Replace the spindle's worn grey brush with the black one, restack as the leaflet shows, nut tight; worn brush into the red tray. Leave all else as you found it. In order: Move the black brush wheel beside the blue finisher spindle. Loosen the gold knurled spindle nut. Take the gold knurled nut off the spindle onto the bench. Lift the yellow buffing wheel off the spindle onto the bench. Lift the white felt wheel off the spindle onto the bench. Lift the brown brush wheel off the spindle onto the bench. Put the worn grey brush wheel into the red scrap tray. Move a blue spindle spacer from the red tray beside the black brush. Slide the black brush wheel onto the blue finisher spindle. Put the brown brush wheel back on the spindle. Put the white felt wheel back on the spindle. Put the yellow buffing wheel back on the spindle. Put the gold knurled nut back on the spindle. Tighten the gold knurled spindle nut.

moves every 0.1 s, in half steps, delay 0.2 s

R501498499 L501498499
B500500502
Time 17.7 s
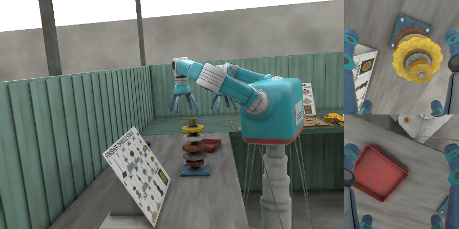C510 R569575689501600500448500415126t500427623i572500623m500572623r428500623e595524756 L510559611499600500553500585126t500573623i573500623m500427623r427500623e537520546

B500500508
B500500517
B500500526
B500501533
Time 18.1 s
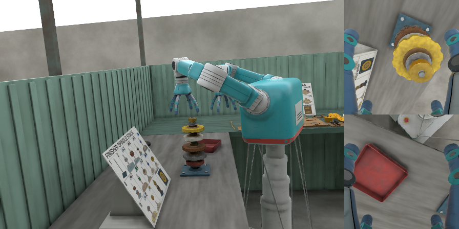C510 R569575688501600500450500414126t500427623i572500623m500572623r428500623e593524756 L510559609500600500551500586126t500573623i573500623m500427623r427500623e539520545

B500502540
L501498499 B500503547
R499498499 B500504553
B500506558
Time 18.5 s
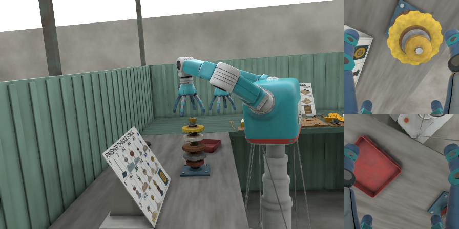C510 R566575681501600500460500408126t500427623i572500623m500572623r428500623e582524752 L517559597500600500541500591126t500573623i573500623m500427623r427500623e553520536

B500508563
L499498499 B500509568
B500511571
B500514573
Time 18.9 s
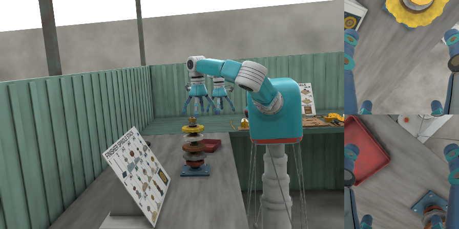C510 R562575670501600500478501402126t500427623i572500623m500572623r428500623e564524742 L530559577499600500522500597126t500573623i573500623m500427623r427500623e577520525

B499517573
B499519574
R501498499 B499522577
B500524578
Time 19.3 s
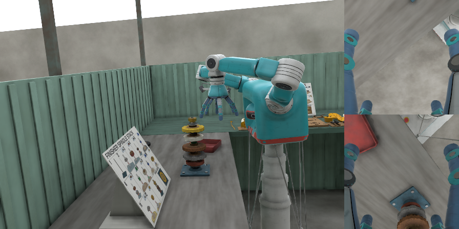C510 R559575656501600500501500400126t500427623i572500623m500572623r428500623e545524726 L550559558499600500499500600126t500573623i573500623m500427623r427500623e608520518

L501498499 B500527578
B501530576
B503532576
B504534577
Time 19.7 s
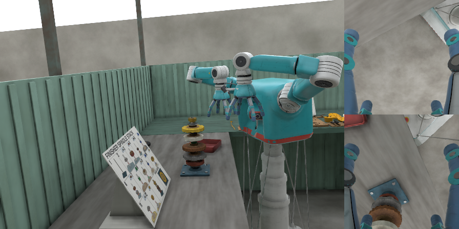C510 R561575641500600501524500403126t500427623i572500623m500572623r428500623e531524707 L575559545499600500476500597126t500573623i573500623m500427623r427500623e640521519

B505537567
B506539553
B506541546
B505542538
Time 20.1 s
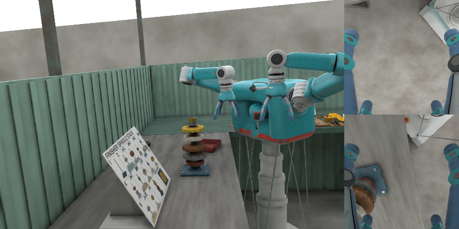C510 R565575626500600501548501412126t500427623i572500623m500572623r428500623e519524682 L603559536499600500453500588126t500573623i573500623m500427623r427500623e672521527

L500498500 B504544530
B503546526
B503547523
L500498500 B503548518
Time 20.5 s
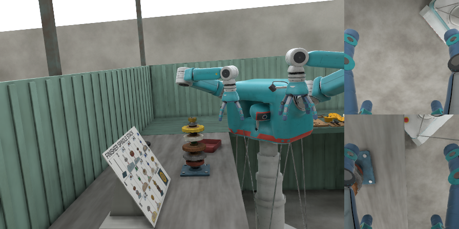C510 R568575618500600501559500420126t500427623i572500623m500572623r428500623e515524667 L617559534499600500441500581126t500573623i573500623m500427623r427500623e688521535

B502549508
B501550497
R500496503
hold
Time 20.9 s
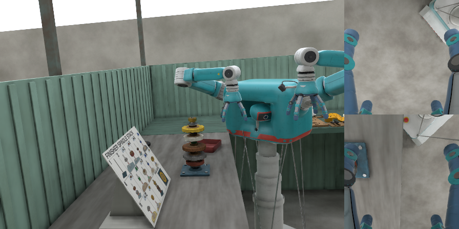C510 R569575615500600501563500423126t500427623i572500623m500572623r428500623e514524661 L622559533500600500437500578126t500573623i573500623m500427623r427500623e693520538

hold
hold
hold
hold
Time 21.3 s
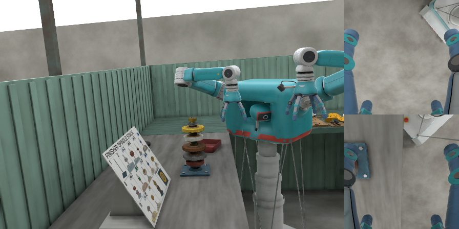C510 R569575615500600501563500422126t500427623i572500623m500572623r428500623e514524662 L622559533500600500437500578126t500573623i573500623m500427623r427500623e692520537

R496476507 B500500500
R486458517
R464462538
R442474560
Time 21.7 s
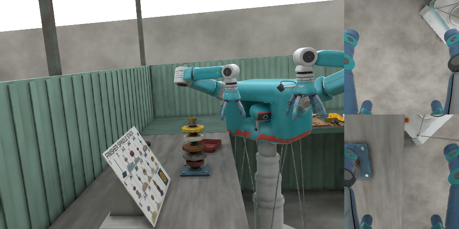C510 R567571617500600501563500422126t500427623i572500623m500572623r428500623e513522664 L621559533500600500438500578126t500573623i573500623m500427623r427500623e692520537

R420486579
R408494589 L501498501
R405500591e453516631
R406502593
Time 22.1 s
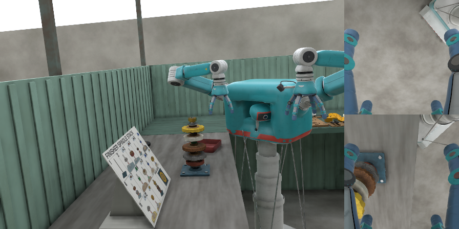C510 R551567632500600500563500422126t500427623i572500623m500572623r428500623e502524684 L622559533500600500438500578126t500573623i573500623m500427623r427500623e692521537

R406502593
R405504594 L501496501
R405504594
R406506593500500503500
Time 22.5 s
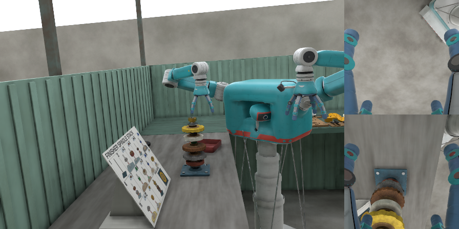C510 R530569652501600500563500422126t500427623i572500623m500572623r428500623e497529715 L622559533500600500438500578126t500573623i573500623m500427623r427500623e692521537

R406508593e539508628
R406508593e550500619
R406510593e556496602
R406512593 L500498500
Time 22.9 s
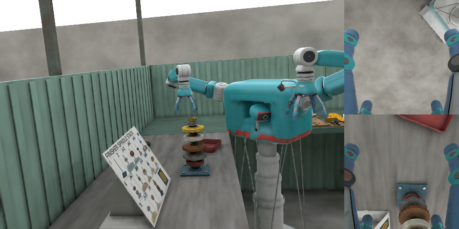C510 R509571672500600500563500422126t500427623i572500623m500572623r428500623e504531743 L622559533500600500438500578126t500573623i573500623m500427623r427500623e692521537

R406516593
R405518591
R406520590 L500498500
R409524590
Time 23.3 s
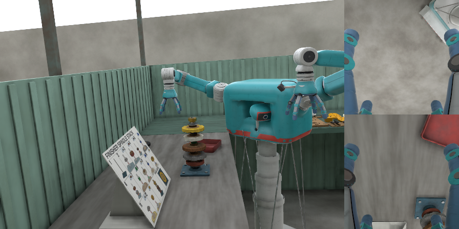C510 R488575692501600500563499422126t500427623i572500623m500572623r428500623e516530759 L622559533500600500437500578126t500573623i573500623m500427623r427500623e692520537

R409530590
R408532589
R409538587
R412546584
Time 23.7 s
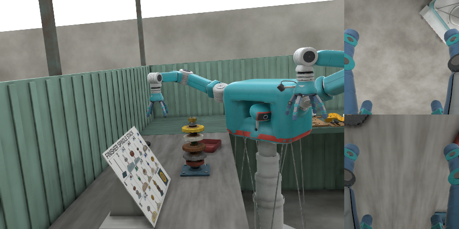C510 R467581712500600500563499422126t500427623i572500623m500572623r428500623e519530763 L622559533500600500437500578126t500573623i573500623m500427623r427500623e692520537

R415554581
R419564577
R423578570
R432590562e459546467
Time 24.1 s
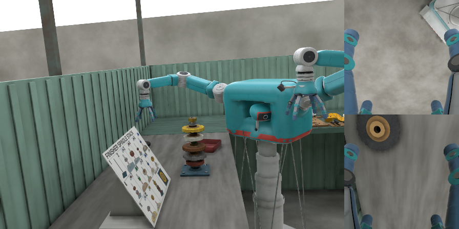C510 R449593730500600500563500422126t500427623i572500623m500572623r428500623e515535760 L622559533499600500437500578126t500573623i573500623m500427623r427500623e692520537

R446602548e461552466
R460606534e468554467
R479590518e478550477
R491562506e486534486
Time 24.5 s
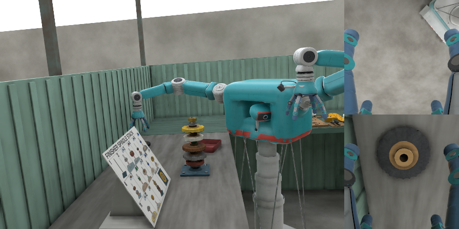C510 R436615742500600500563500422126t500427623i572500623m500572623r428500623e506546753 L622559533499600500437500578126t500573623i573500623m500427623r427500623e692520537

R497530500
R500508500
hold
hold
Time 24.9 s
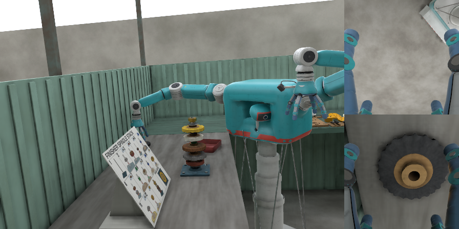C510 R435624743500600500563500423126t500427623i572500623m500572623r428500623e505551751 L622559533499600500437500578126t500573623i573500623m500427623r427500623e692521537

hold
hold
R501494499
hold
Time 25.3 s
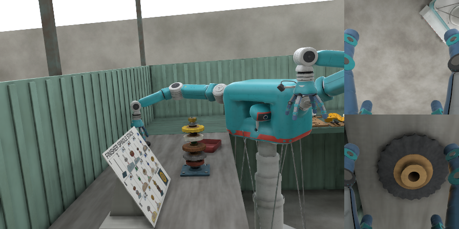C510 R435624743500600500563500423126t500427623i572500623m500572623r428500623e505551751 L622559533500600500437500578126t500573623i573500623m500427623r427500623e692521537

hold
hold
R500470500
R500442500
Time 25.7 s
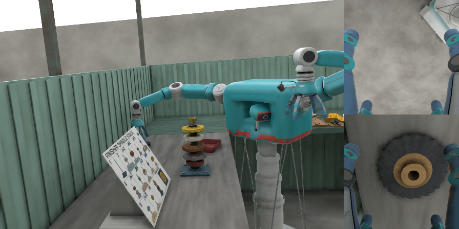C510 R435623742500600500563500423126t500427623i572500623m500572623r428500623e505550751 L622559533500600500437500578126t500573623i573500623m500427623r427500623e692521537

R504418501
R510414504 L501498501
R517444509
R521486510499500499500
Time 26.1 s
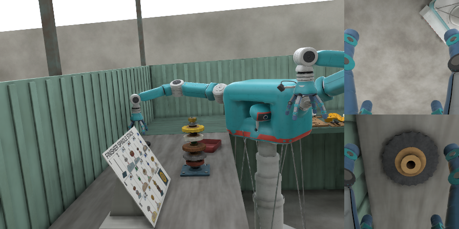C510 R436608743499600500563501422126t500427623i572500623m500572623r428500623e507544753 L622559533500600500437500578126t500573623i573500623m500427623r427500623e692521537

R517536509
R511572506
R507576501
R504560501
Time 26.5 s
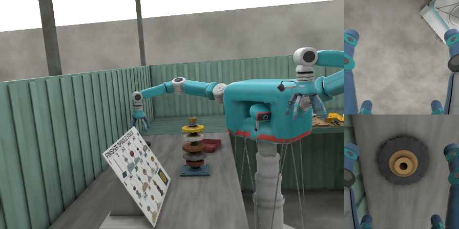C510 R439614744500600500563500422126t500427623i572500623m500572623r428500623e509544756 L622559533500600500437500578126t500573623i573500623m500427623r427500623e692521537

R501532501
hold
hold
hold
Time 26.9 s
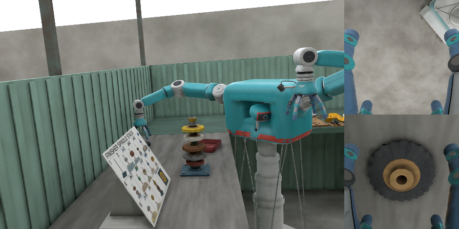C510 R440623744500600500563500422126t500427623i572500623m500572623r428500623e508548755 L622559533500600500437500578126t500573623i573500623m500427623r427500623e692521537

R503520500
R503544500
R500552500
R500546500
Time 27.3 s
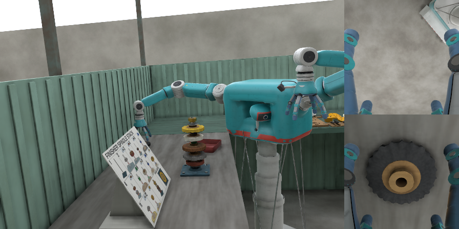C510 R440627744500600500563500422126t500427623i572500623m500572623r428500623e508550755 L622559533500600500437500578126t500573623i573500623m500427623r427500623e692521537

R500530500
R501514501
hold
hold
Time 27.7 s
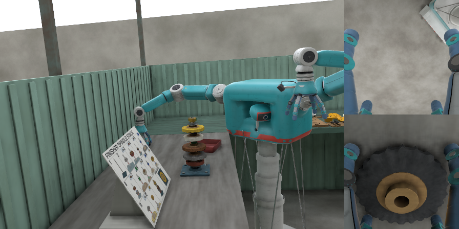C510 R440635744500600500563500422126t500427623i572500623m500572623r428500623e506554754 L622559533500600500437500578126t500573623i573500623m500427623r427500623e692521537

R500498500
hold
Rt500504500i496500500m500496500r504500500
Rt500512500i488500500m500488500r512500500
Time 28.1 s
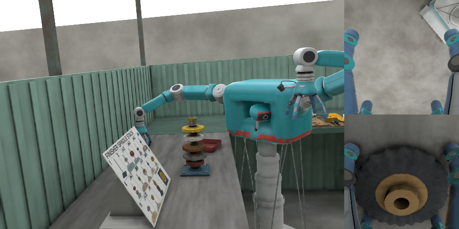C510 R440635744500600500563500422126t500427623i572500623m500572623r428500623e506554754 L622559533500600500437500578126t500573623i573500623m500427623r427500623e692521537

hold
Rt500510499i490500499m500490499r510500499
Rt500507499i497500499m500497499r503500499
Rt500501502i492500502m500492502r508500502
